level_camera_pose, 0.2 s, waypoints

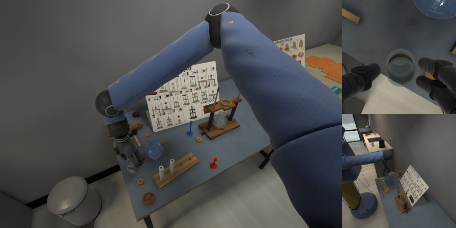R -197 687 396, 1 100 -1, 85 -1 -53, 54, tips 0 -39 177, 15 38 178, -15 37 178. Base. Head -10 43. Camera 773, 0 69 73, 100 0 0
R451672349501600499585499447054t500500500i500500500m500500500 B500500500 E500500

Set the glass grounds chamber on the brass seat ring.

R451672349500600499585499447054t500500499m500501500
